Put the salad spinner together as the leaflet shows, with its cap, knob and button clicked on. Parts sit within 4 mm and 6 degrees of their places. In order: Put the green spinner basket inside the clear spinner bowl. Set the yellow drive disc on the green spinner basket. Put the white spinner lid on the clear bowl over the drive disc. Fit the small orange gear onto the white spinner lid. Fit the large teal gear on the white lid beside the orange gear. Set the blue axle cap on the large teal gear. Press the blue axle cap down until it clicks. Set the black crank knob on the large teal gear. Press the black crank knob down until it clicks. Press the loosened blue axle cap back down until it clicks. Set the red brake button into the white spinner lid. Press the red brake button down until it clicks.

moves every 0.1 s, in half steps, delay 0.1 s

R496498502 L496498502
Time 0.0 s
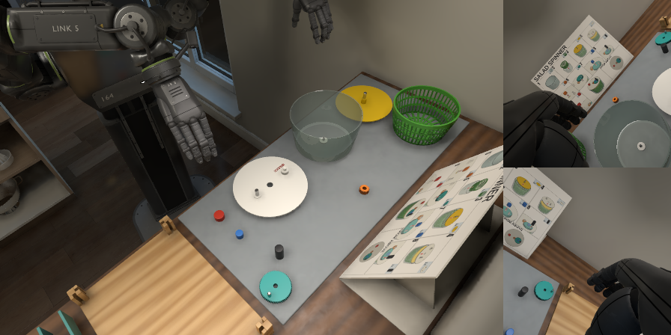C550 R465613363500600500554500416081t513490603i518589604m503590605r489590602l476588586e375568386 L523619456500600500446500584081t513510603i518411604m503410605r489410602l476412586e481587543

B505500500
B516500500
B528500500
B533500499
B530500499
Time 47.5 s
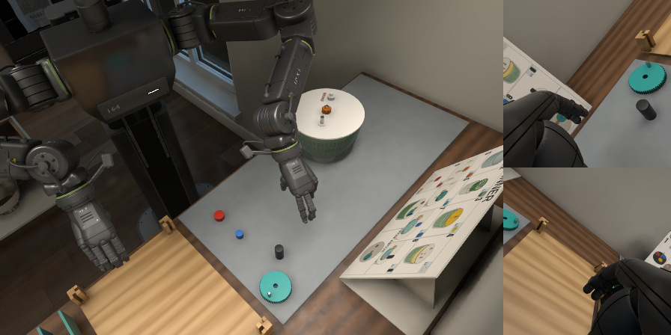C550 R419652331500600500554500416059t513503605i518575606m503575605r490576602l476578591e331592354 L507672358500600501453499588081t513510603i520411604m505411605r492466556l482467550e513610448

L452540373497514499500
L453544376498512501500
L456544384498510501500
L463544398497508499500
L471540423497506499500
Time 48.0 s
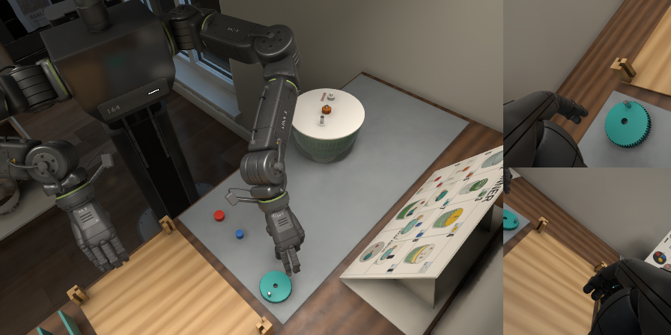C550 R419652331500600500554500416059t513503605i518575606m503575605r490576602l476578591e331592355 L498681333499600501461499592081t513510603i520411604m505411605r492466556l482467550e499619425

L480534448
L491522474
hold
hold
L503500501
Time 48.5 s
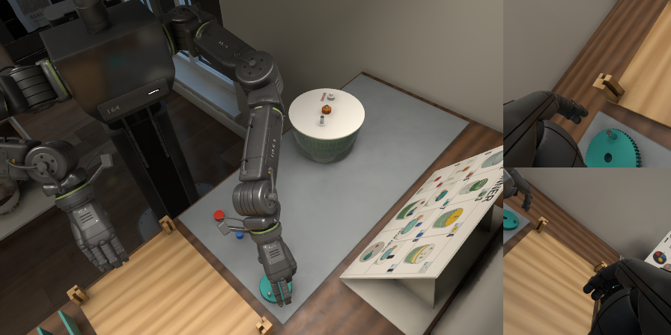C550 R419652331500600500554500416059t513503605i518575606m503575605r490576602l476578591e331592355 L494687324499600501463499593081t513510603i520411604m505411605r492466556l482467550e492624419

hold
hold
hold
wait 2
L501498506
hold
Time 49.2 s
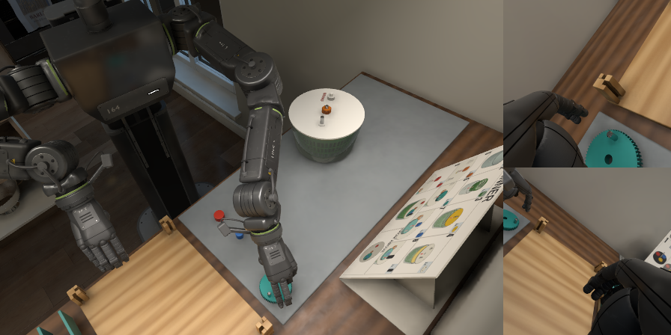C550 R419652331500600500554500416059t513503605i518575606m503575605r490576602l476578591e331592355 L495687324500600500463500593081t513510603i520411604m505411605r492466556l482467550e492624419

L502498506
hold
hold
hold
L500508504500502500500t500499501i500501501m500501500
L501520506
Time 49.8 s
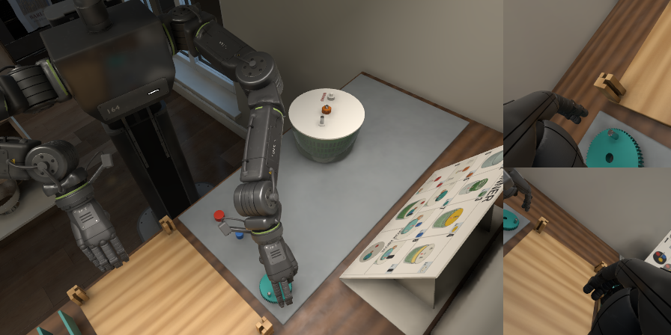C550 R419652331500600500554500416059t513503605i518575606m503575605r490576602l476578591e331592355 L495687324500600500463500593081t513510603i520411604m505411605r492466556l482467550e493624419

L501532506
L501542506e489520496
L500540504
L500534504
L500522504
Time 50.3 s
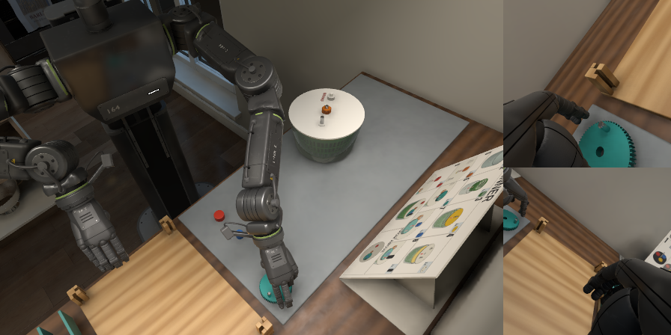C550 R419652331500600500554500416059t513503605i518575606m503575605r490576602l476578591e331592355 L495694324500600500464500593081t513509604i520414605m505411605r492466556l482467550e491628419

hold
hold
hold
hold
Lt500494501i500501500m500503500
L499498503t500489501i500507500m500508500
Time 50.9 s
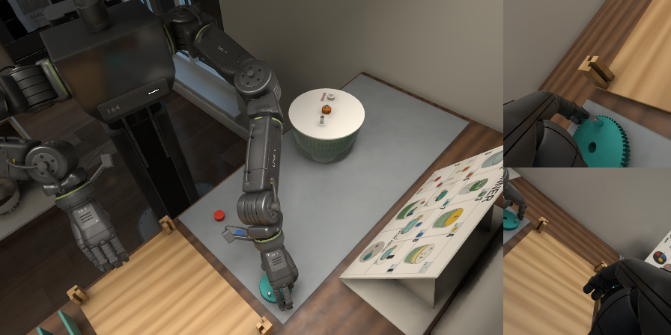C550 R419652331500600500554500416059t513503605i518575606m503575605r490576602l476578591e331592355 L495696325500600500464500593081t513508604i520415606m505412605r492466556l482467550e491629418

Lt500488501i500510500m500512500
Lt500496500m500511500
Lt500499500i500496500m500501500
Lt500492501i500498501m500499500r500500498l501500499
Lt500484501i500502501m500502500l501500498
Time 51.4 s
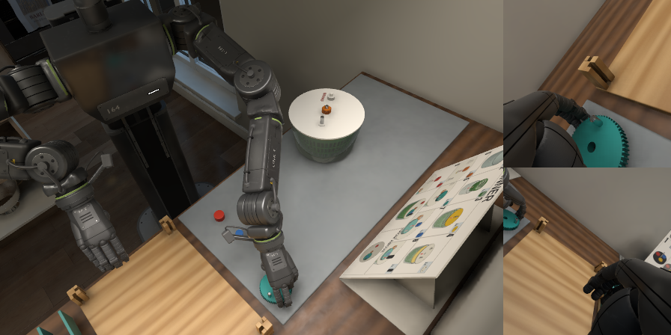C550 R419652331500600500554500416059t513503605i518575606m503575605r490576602l476578591e331592355 L495696324500600500464500593068t513499605i520418606m505421605r492466555l482467550e491629418

Li500506501m500505500r500500497
L500496504i500507501m500509500l501500498
L500482504r500500498l501500498
L501464506r500500498
L503436518t501487500r500500498l500500498
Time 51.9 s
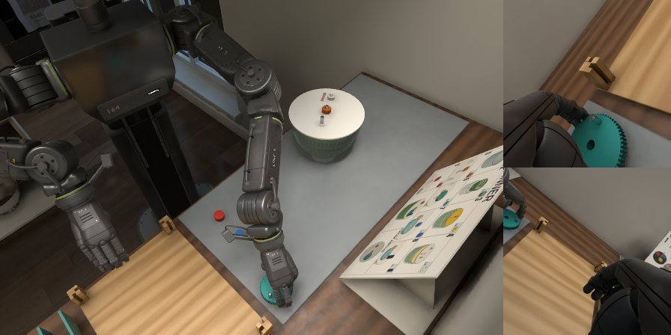C550 R419653331500600500554500416059t513503605i518575606m503575605r490576602l476578591e331592355 L495694324500600500463500593064t513497605i520420606m505421605r492466552l483467547e492627419

L510414533500498500500i499505500r500500498l500500498
L520398557500496500500
L529396581500494500500t500487500r500500498l500500498e567422574
L535402602500492500500
L542414617500492500500
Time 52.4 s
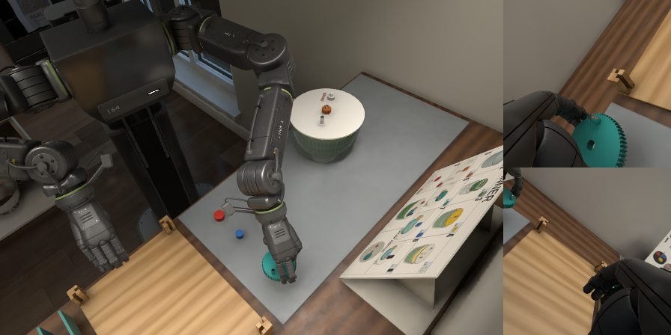C550 R419653331500600500554500416059t513503605i518575606m503575605r490576602l476578591e331592355 L499676335500600499461501592064t513497605i520420606m505421605r492466549l482467544e503614430

L544426627501492502500
L546436631503492501500r500499499l500499499
L547446634503492501500e551470624
L548452636503492501500e543474630
L549460638503492501500
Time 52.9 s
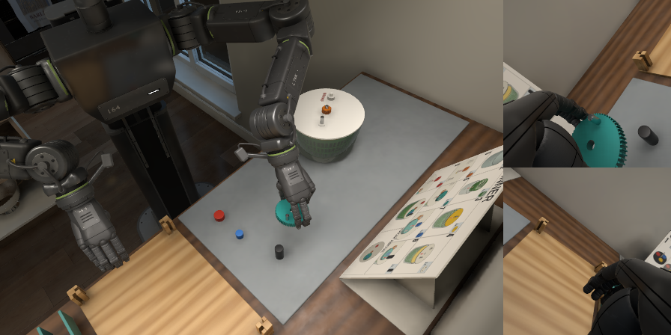C550 R419652331500600500554500416059t513503605i518575606m503575605r490576602l476578591e331592355 L508664358500600499456501590064t513497605i520420606m505421605r492466548l482466543e513607449

L550464640503492501500r500499499l500499500
L550468642502490499500
L550472642500490500500
L550476642500492500500
L548480642503492501500
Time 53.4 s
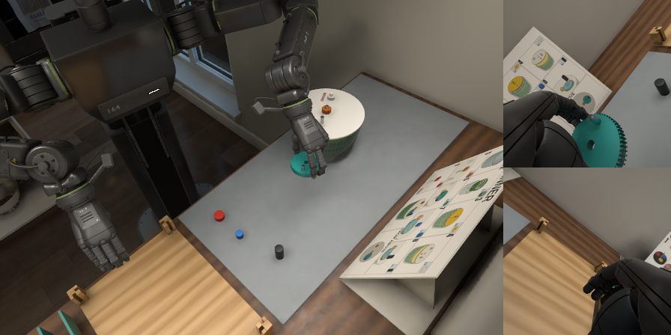C550 R419652331500600500554500416059t513503605i518575606m503575605r490576602l476578591e331592355 L519657388500600499450501587064t513497605i520420606m505421605r492465547l482465543e519608484

L548482642503492501500
L548484641
L546490632502494499500
L542494621502494499500
L533498597
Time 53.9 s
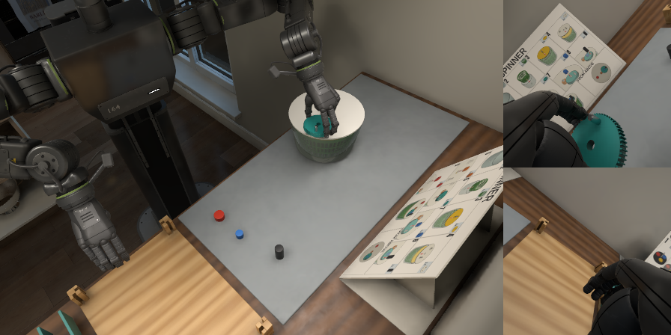C550 R419652332500600500554500416059t513503605i518575606m503575605r490576602l476578591e331592354 L528654414500600499446501584064t513497605i520420606m505421605r492465547l482465543e514618510

L525500572t499487500i500506501r499499500
L515502544
hold
hold
hold
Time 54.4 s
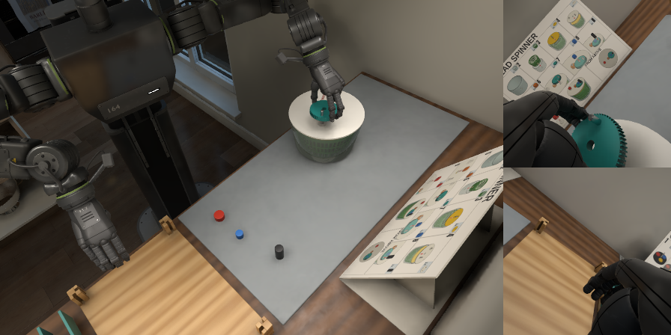C550 R419652331500600500554500416059t513503605i518575606m503575605r490576602l476578591e332592354 L532655424500600500445500584064t513497605i520421606m505421605r491464547l482465543e510622517

hold
hold
hold
L496498500
L495498498
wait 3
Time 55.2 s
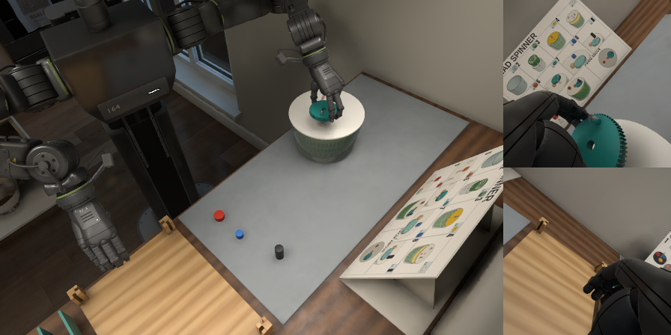C550 R419652331500600500554500416059t513503605i518575606m503575605r490576602l476578591e331592354 L532655423500600500445500584064t513497605i520421606m505421605r491464547l482465543e510622517

hold
L496506506502500499500
L495516509504500498500
L495526509
L496530506
L497532503
L496532502
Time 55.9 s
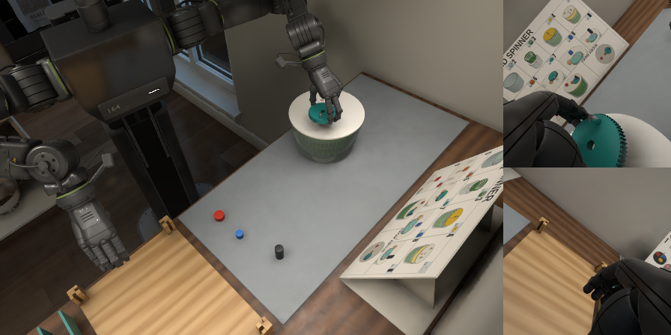C550 R419652331500600500554500416059t513503605i518575606m503575605r490576602l476578591e331592354 L531658424501600502445499584064t513497605i520421606m505421605r491464547l482465543e510622518

L496530502
L496526502
L496518502t501488500i499506501
hold
hold
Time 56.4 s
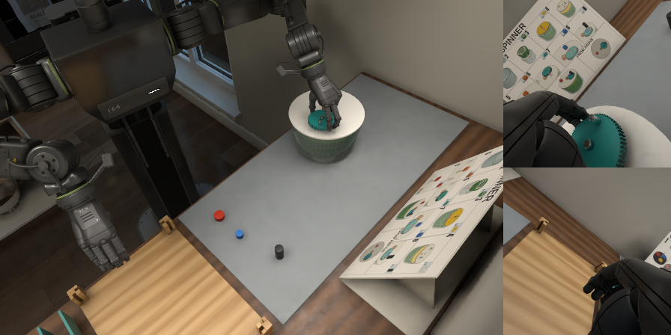C550 R419652331500600500554500416059t513503605i518575606m503575605r490576602l476578591e331592354 L531665424501600502445499584064t513497605i520421606m505421605r491464547l482465543e509623518

L498500501
hold
hold
L498500501t500493500i500503500m500503500
L498502501t499500500i500499500m500499500
Lt500501500
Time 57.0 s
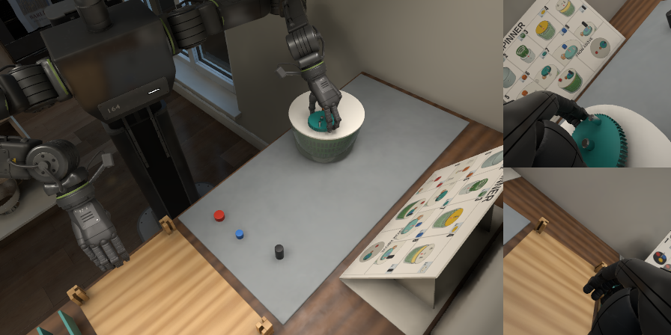C550 R419652331500600500554500416059t513503605i518575606m503575605r490576602l476578591e331592354 L531665424501600502445499584065t513498605i520421606m505421605r491464547l482465543e509623518

Lt500501500i500498500m500498500
Lt500502500i500498500m500498500
L498496501t500503501i500497500m500497500
L496484502t500507500i500495499m500494500r500502502l500500501
L496468502t500507499r500502503l501502504
L492458497m500496500r501502504l500501503
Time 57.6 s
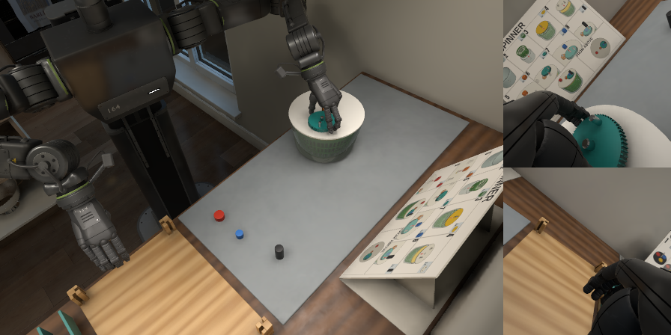C550 R419652331500600500554500416059t513503605i518575606m503575605r490576602l476578591e331592354 L531664424501600502445499584079t513505605i520414605m505414606r491466549l482466544e509623518

L486458487t500503499r500501505
L468474466500498500500l501501502
L448494444500496500500t500501500i500499500r500499503l501501503
L429516422500494500500r500500502e536462421
L417530409500494500500t500501500e538450396
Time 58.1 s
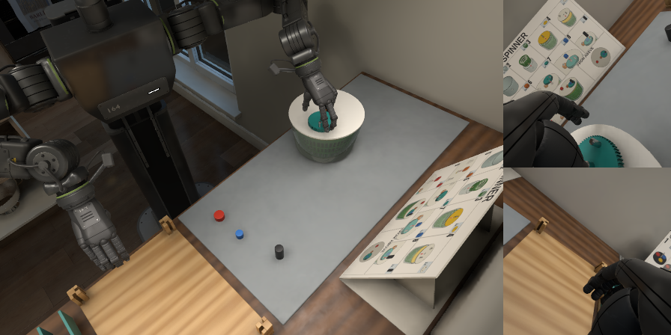C550 R419652331500600500554500416059t513503605i518575606m503575605r490576602l476578591e332592354 L525660417501600502444499583081t513508604i520413605m505413606r492466554l482467549e513619511

L410538402498494501500r500500501l500500501e536446378
L407542401497492499500l500500501e532454367
L405544402497492499500e523464351
L404548400498492501500e513472344
L406548399496490502500
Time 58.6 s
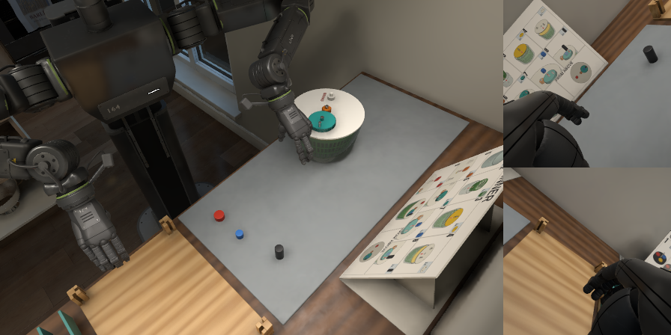C550 R419652331500600500554500416059t513503605i518575606m503575605r490576602l476578591e331592354 L507668397501600502439499580081t513509604i520413605m505413606r492466555l482467550e520610484

L406550399496490502500
L407550401496490502500
L407552401498492501500e468514344
L407552401498492501500e457522349
L408554403498492501500e444516354
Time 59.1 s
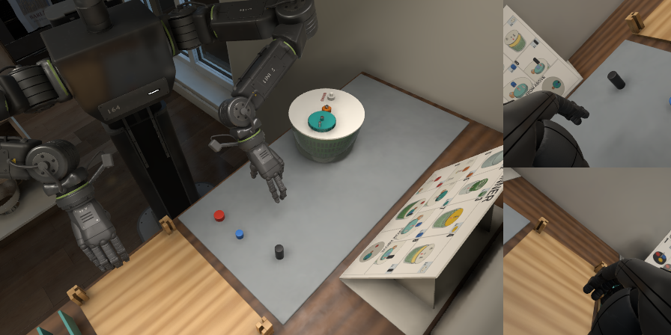C550 R419652331500600500554500416059t513503605i518575606m503575605r490576602l476578591e331592355 L489679376500600502434499576081t513509604i520413605m505413606r492466555l482467550e515611453

L415552408496492502500e433510365
L423548418e433516385
L440538437e443518413
L459528455497498499500
L476516475
